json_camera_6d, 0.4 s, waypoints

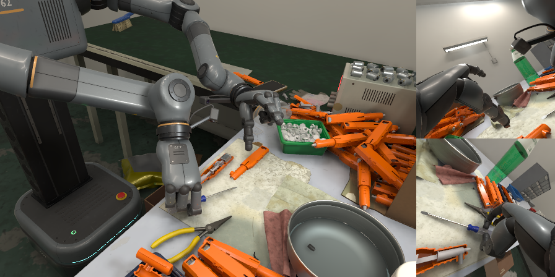R -47 136 552, -10 86 49, 25 50 -83, 0, tips 17 34 107, 25 56 109, 6 45 64, -14 43 56. L 129 -10 610, 27 90 -35, -34 42 84, 73, tips 33 14 121, 30 -110 121, 6 -40 65, -13 -38 59. Camera 1192, 2 -82 -57
{"right": {"position": [-0.047, 0.136, 0.552], "rotation": [0.962, -0.040, 0.271, 0.254, 0.503, -0.826], "gripper": 0.000, "thumb": [0.017, 0.034, 0.107], "index": [0.025, 0.056, 0.109], "middle": [0.006, 0.045, 0.064], "ring": [-0.014, 0.043, 0.056]}, "left": {"position": [0.129, -0.010, 0.610], "rotation": [-0.904, 0.107, -0.414, -0.335, 0.424, 0.841], "gripper": 0.073, "thumb": [0.033, 0.014, 0.121], "index": [0.030, -0.110, 0.121], "middle": [0.006, -0.040, 0.065], "ring": [-0.013, -0.038, 0.059]}}

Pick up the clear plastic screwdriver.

{"right": {"position": [-0.046, 0.133, 0.550], "rotation": [0.962, -0.039, 0.271, 0.254, 0.503, -0.826], "gripper": 0.000, "thumb": [0.020, 0.047, 0.101], "index": [0.024, 0.042, 0.099], "middle": [0.006, 0.045, 0.064], "ring": [-0.013, 0.043, 0.056]}, "left": {"position": [0.129, -0.010, 0.610], "rotation": [-0.904, 0.107, -0.414, -0.335, 0.424, 0.841], "gripper": 0.073, "thumb": [0.033, 0.015, 0.121], "index": [0.030, -0.110, 0.121], "middle": [0.006, -0.040, 0.064], "ring": [-0.013, -0.038, 0.059]}}
